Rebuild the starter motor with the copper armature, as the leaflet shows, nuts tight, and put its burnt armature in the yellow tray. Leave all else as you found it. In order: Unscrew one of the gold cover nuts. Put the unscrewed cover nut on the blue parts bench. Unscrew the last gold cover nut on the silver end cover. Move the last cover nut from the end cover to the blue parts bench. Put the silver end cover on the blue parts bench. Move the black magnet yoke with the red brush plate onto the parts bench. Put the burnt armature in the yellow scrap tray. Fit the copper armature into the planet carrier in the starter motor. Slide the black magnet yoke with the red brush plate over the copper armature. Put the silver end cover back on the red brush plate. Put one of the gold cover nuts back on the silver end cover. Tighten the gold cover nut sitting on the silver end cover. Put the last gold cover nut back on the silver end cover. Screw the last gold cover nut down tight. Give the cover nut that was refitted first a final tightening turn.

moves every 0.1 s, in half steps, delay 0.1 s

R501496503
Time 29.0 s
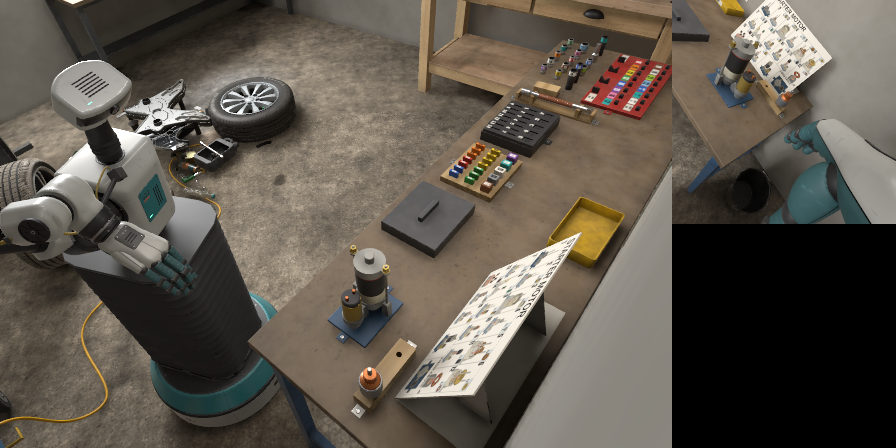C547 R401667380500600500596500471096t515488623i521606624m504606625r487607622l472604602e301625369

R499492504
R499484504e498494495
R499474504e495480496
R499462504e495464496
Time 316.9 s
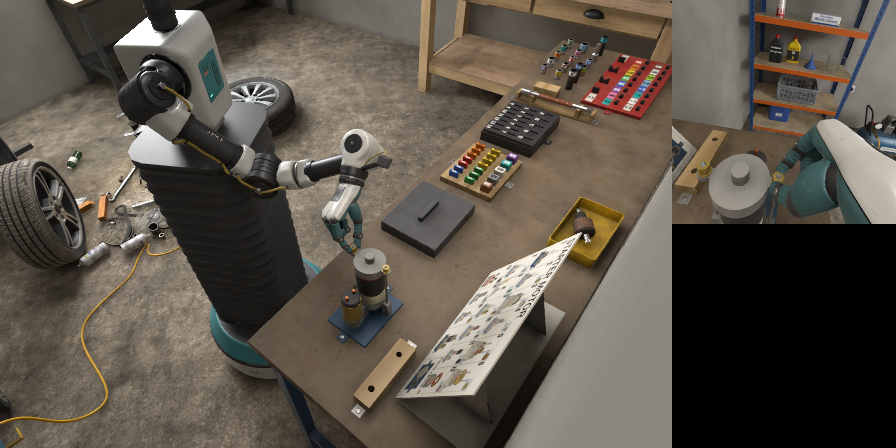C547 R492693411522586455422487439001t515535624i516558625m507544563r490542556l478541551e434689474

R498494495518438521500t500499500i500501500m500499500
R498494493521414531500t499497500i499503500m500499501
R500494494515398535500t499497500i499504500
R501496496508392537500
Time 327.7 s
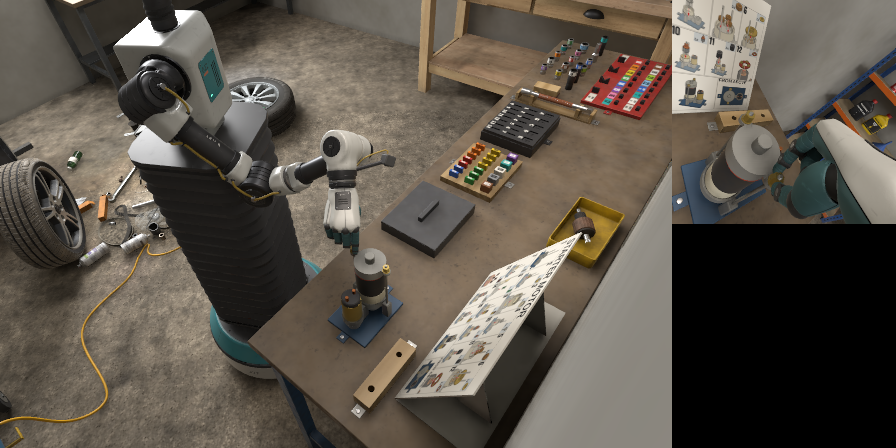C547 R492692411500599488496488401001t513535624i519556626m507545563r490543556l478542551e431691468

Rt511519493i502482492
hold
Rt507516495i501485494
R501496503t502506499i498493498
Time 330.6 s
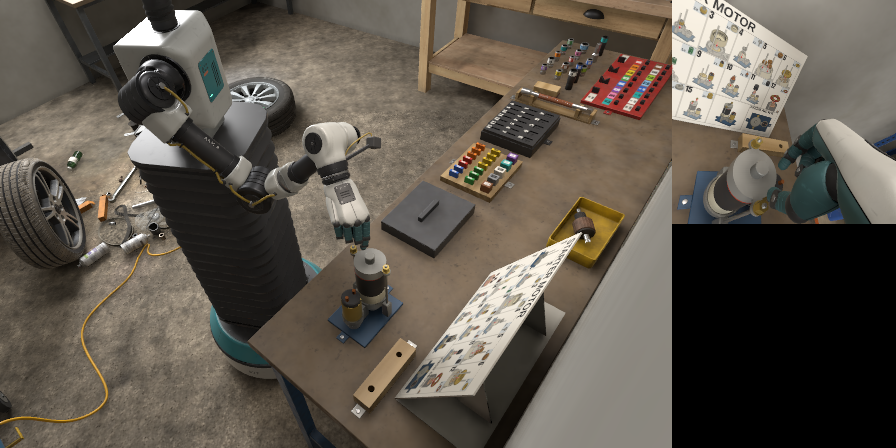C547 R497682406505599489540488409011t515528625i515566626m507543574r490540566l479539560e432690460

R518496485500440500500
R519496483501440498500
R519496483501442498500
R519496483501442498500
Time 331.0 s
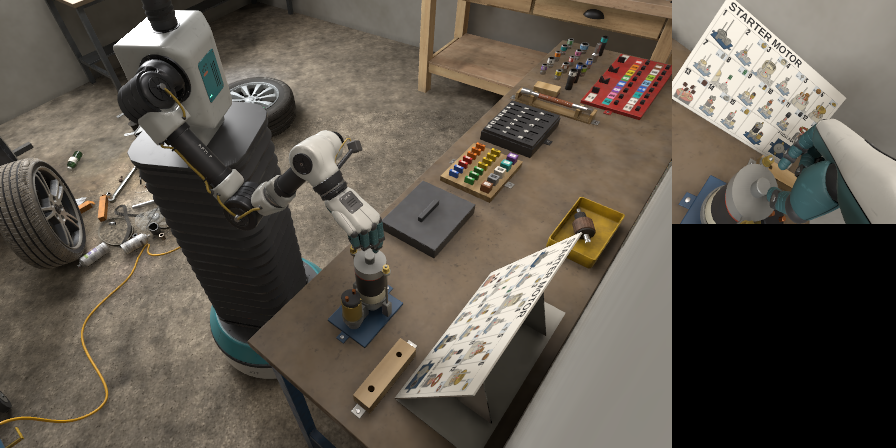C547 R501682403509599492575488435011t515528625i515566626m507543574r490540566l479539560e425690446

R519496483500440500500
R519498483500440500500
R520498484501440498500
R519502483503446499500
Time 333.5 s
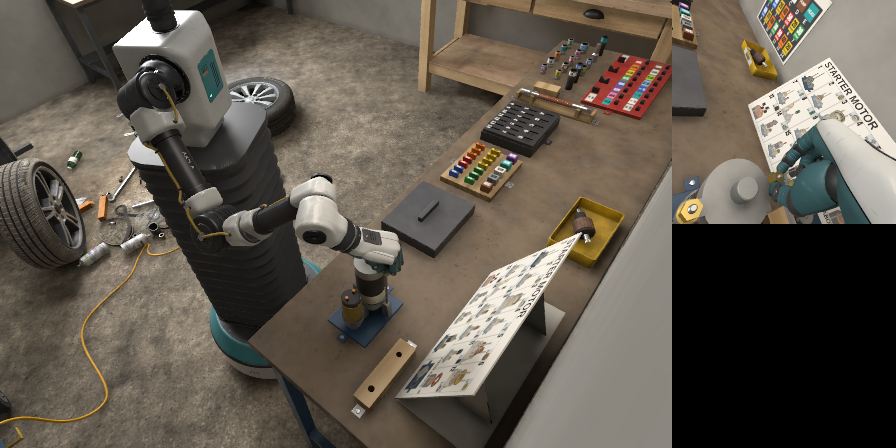C547 R509692395512599501599488507002t515534625i516560626m507543574r490540566l479539559e415682422

R501498504498542499500t502514495i502486495m500500497r500500497l500500497
R500498506497564501500t502519493i503483493
R500496506496576501500i503484494m500500497r500500497l501500497
R500496506493580502500t505518494m500500497r500500497
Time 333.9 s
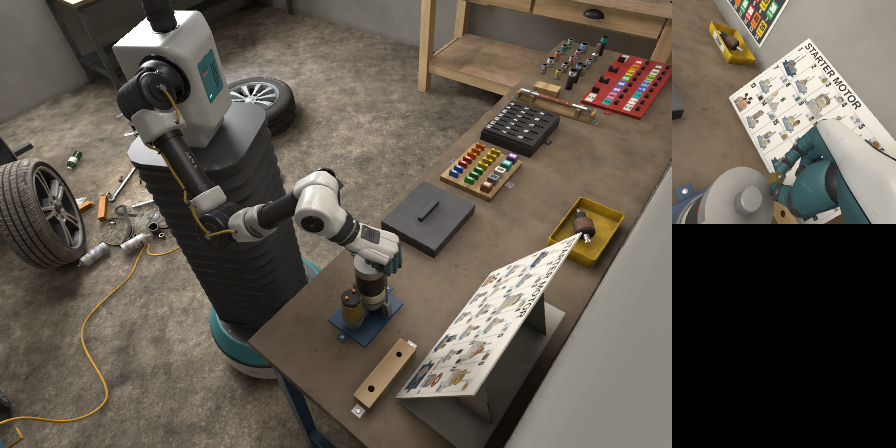C547 R509693395511599497597488479000t513536624i516558625m507543572r490540563l479539557e417686429

R501496504492580504500m500500497l501501498
R501496504494578504500m500500497r500500497l500500498
R501496503497580503500
R499496502497582501500t508518494m500500497r500501497l500500498
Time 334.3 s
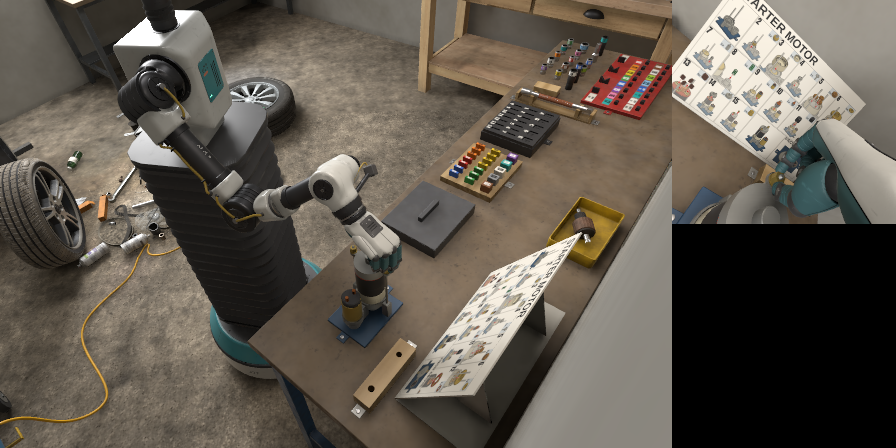C547 R509693396505599489571489431000t512536624i517558625m507544568r490540560l479540554e428689447

R499496502498580499500
R499496502499578497500m500500497l500501498
R499496502500578494500t508518493r499501499
R499496504499574491500
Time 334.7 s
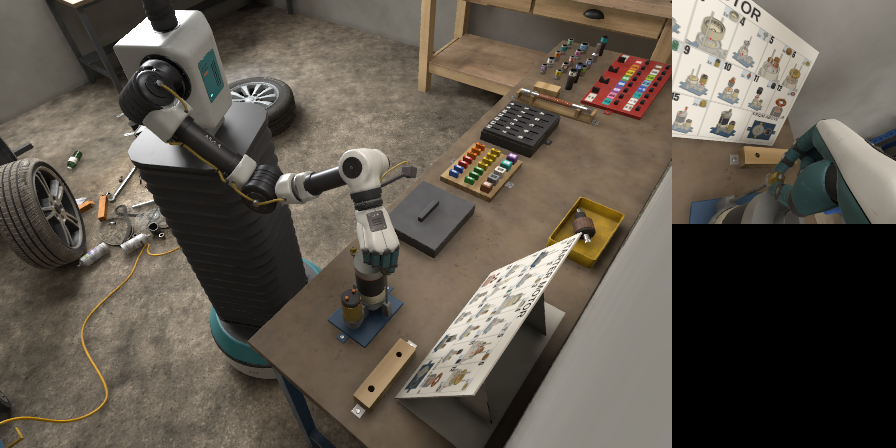C547 R509693396498599488521488403000t512536624i517558625m507544565r490541558l479540552e439682455

R497496503498546493500t509518493m500501499r500501499l500501499
R497496501499518497500
hold
Rt511518494m500501499r499501499l500501500
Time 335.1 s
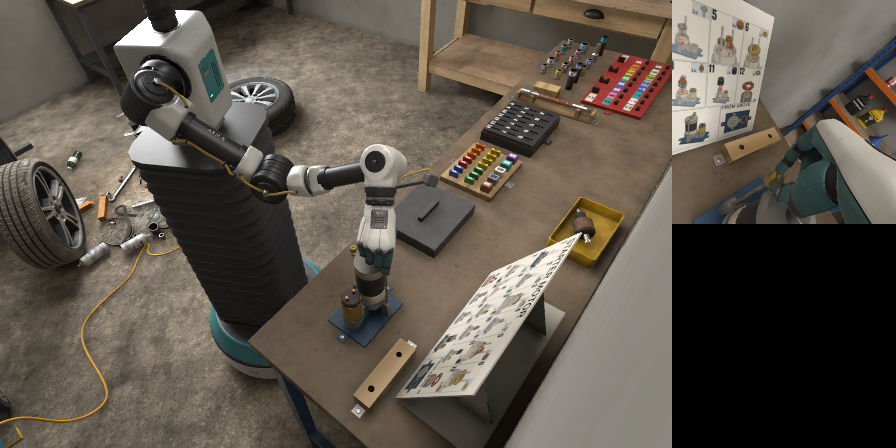C547 R509693396498599488485488402000t512536624i517558625m507544563r490542557l478541551e445677456

Rt508514496i501488496r500501499
R501496503t502505499i500496499m500499500r500501500
Rt498499500i500502500m500499501r500499501l500499500
R504496501t498497500i500504500
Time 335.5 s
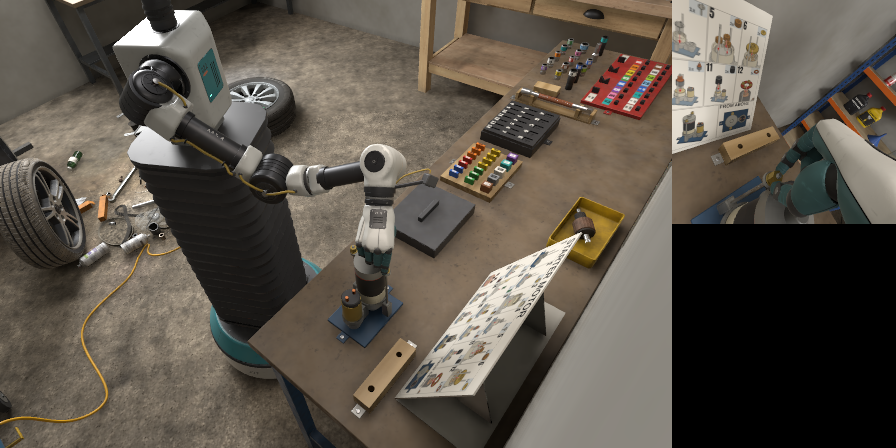C547 R509693396498599488485488402001t514536624i516558625m507545563r490543556l478542551e445677456

Rt499495500i500505500
Rt502493500i499505500m500499505r500498503l500500501
Rt504493500i499503500m500500506r500499506l501499505
Rt504494500m500500506l501499504
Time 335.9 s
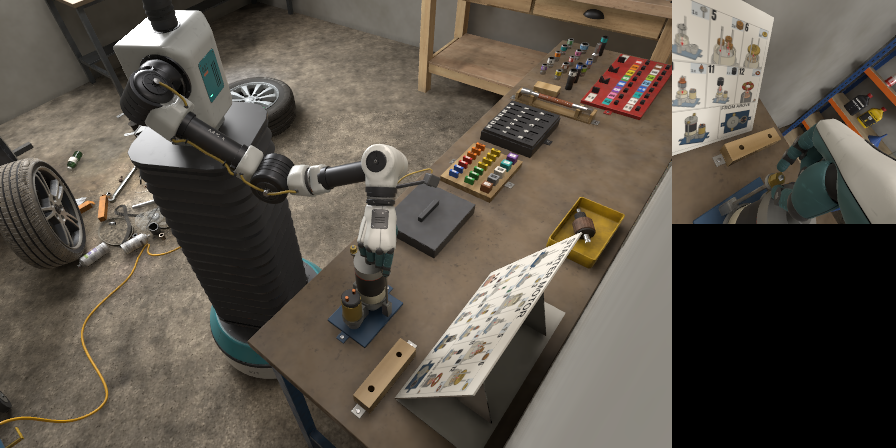C547 R510693396498599488485488402008t512531624i516564625m507544565r490541557l478541551e445676456

Rt504496500m499501504r500500503l501498504
R499496504m499501503r500500502l501498503
R499494504t502500500m500500502r500500502
R499484504m500500502r500500502
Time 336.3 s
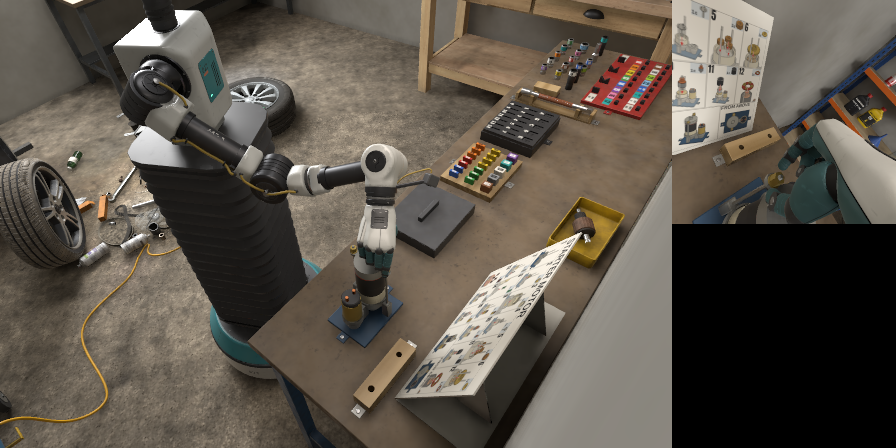C547 R509692396498599488485488402014t516526624i516565625m506544571r490540563l479539557e445676456

R499472502t499502500m500500502r500500502l500500501
R499458502t498502500m500500502
R499454502l500501501
R499466504
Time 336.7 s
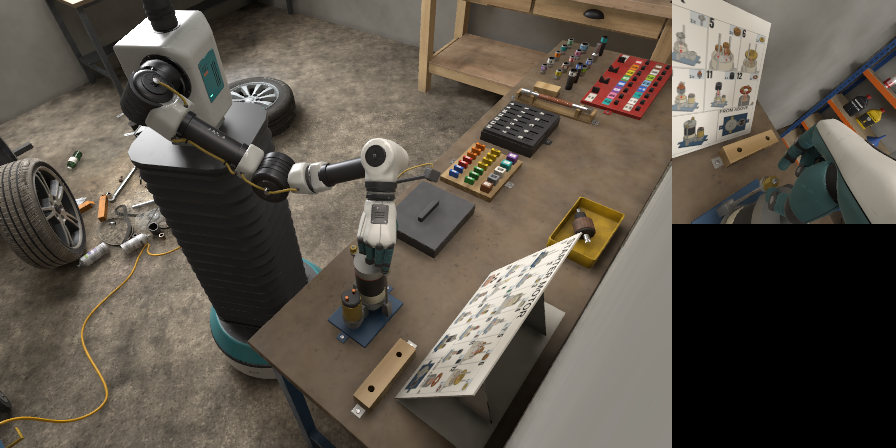C547 R510688396498599488485488402013t516527624i516565625m506544573r490540565l479538558e446675456

Rl500501501
hold
hold
R468494489500492500500t500487500i500514500
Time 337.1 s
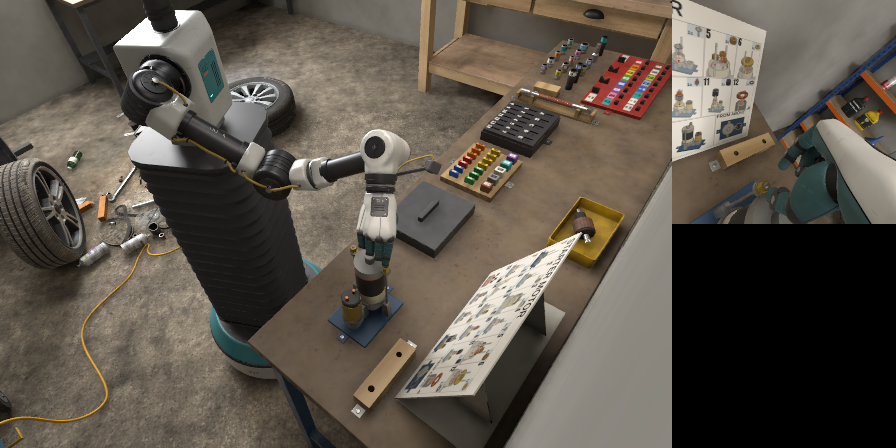C547 R510684396498599488485488402012t515528624i516565625m506544574r490540566l478539559e447673455

R436490476500484500500
R409488462500478500500
R398488458500474500500t500496500
R394486457500474500500
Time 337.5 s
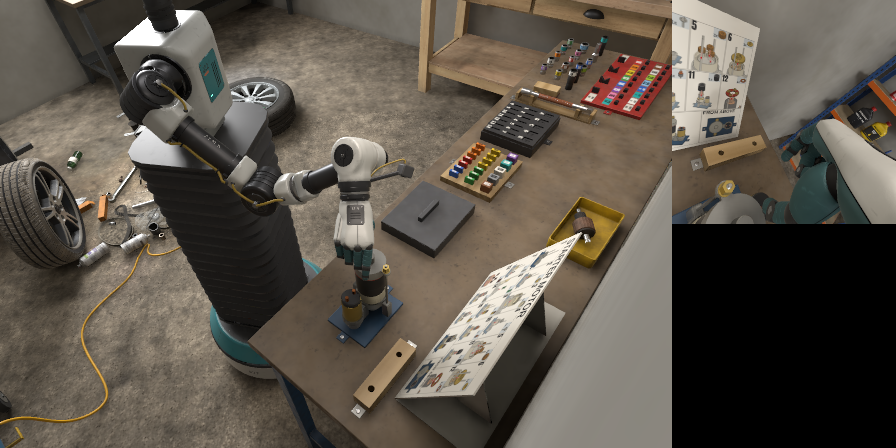C547 R496683389500599488498488401031t515515624i515579625m506544574r490540566l478539559e439681450

R396484458500474500500
R400484459500474500500
R405486463500476500500
R421488471500480500500
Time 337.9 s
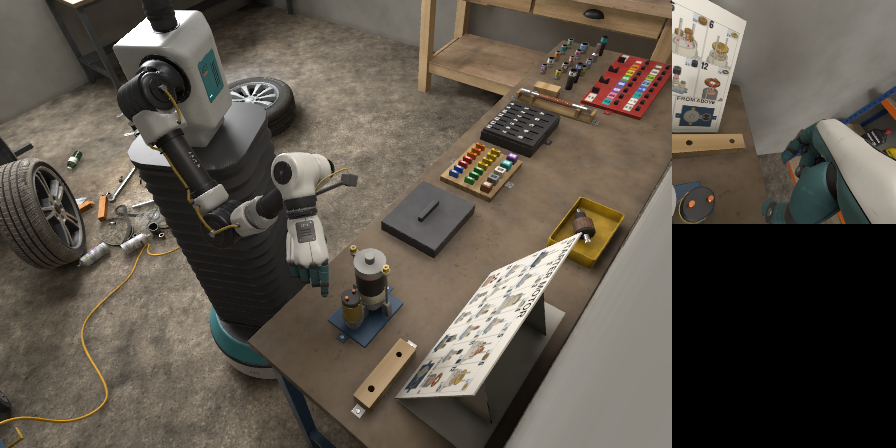C547 R474681380503599488517488402032t515514624i515579625m506544574r490540566l478539559e416689432

R438488477499484502500
R457490485500488500500
R476494496502492501500
hold
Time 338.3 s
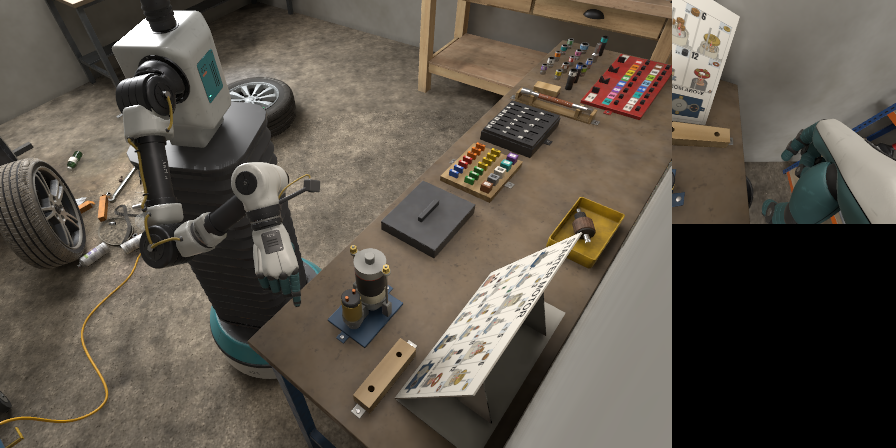C547 R461679375503599488528488405032t515514624i515579625m506544574r490540566l478539559e386679409

R503496503500500500500
hold
hold
hold
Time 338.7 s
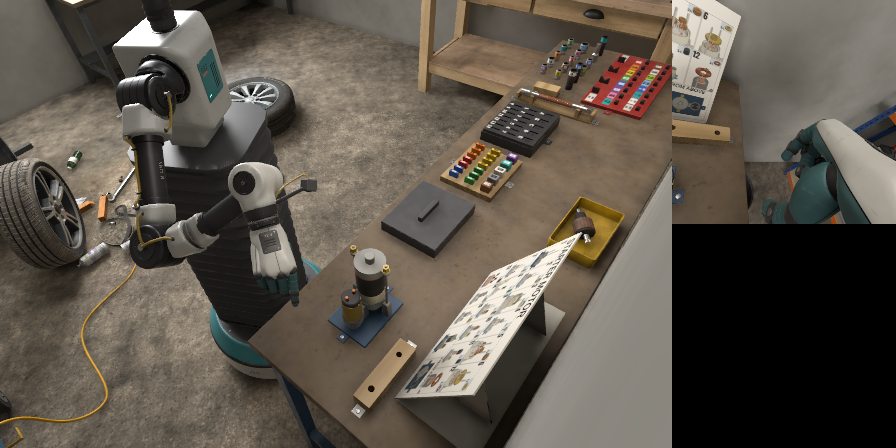C547 R462679375503599488528488405032t515514624i515579625m506544574r490540566l478539559e386678409

hold
R503498503
hold
R503496503
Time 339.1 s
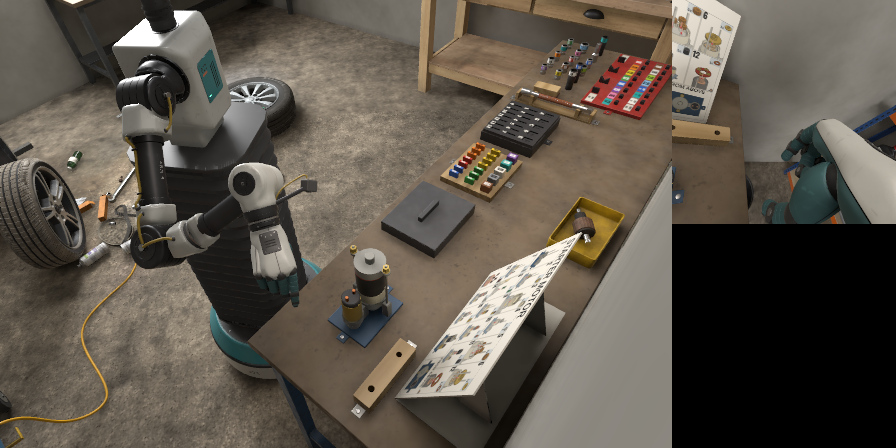C547 R462679375503599488528488405032t515514624i515579625m506544574r490540566l478539559e386679409

hold
hold
hold
hold
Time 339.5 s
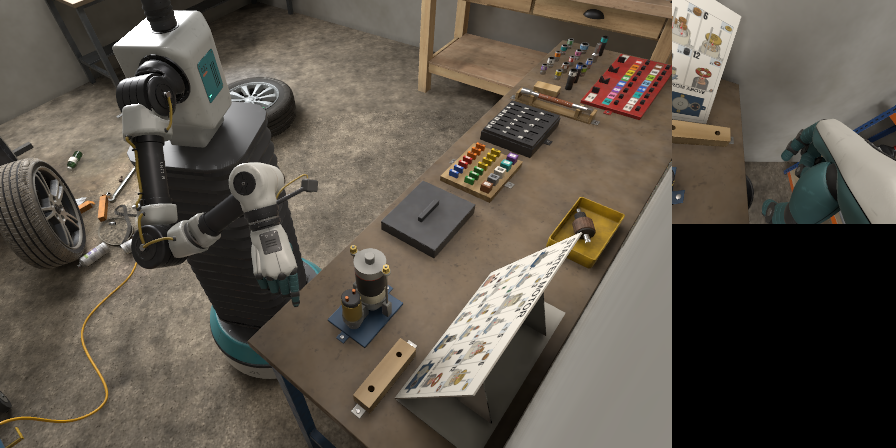C547 R462679375503599488528488405032t515514624i515579625m506544574r490540566l478539559e386679409

hold
hold
hold
hold
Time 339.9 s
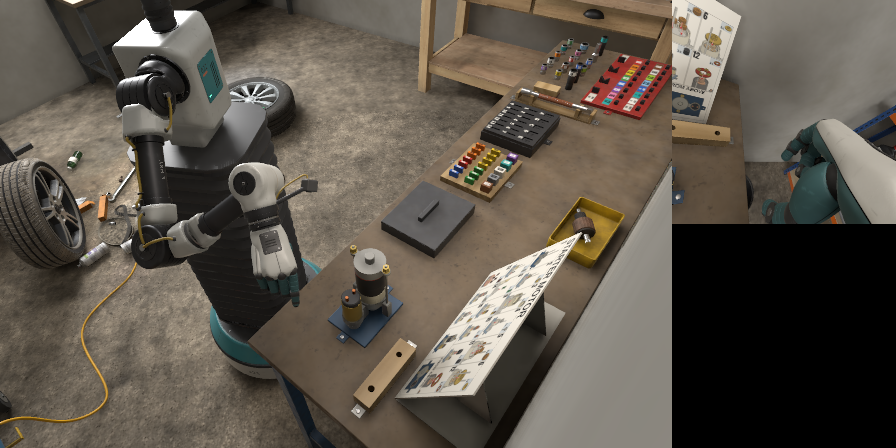C547 R462679375503599488528488405032t515514624i515579625m506544574r490540566l478539559e386679409

done
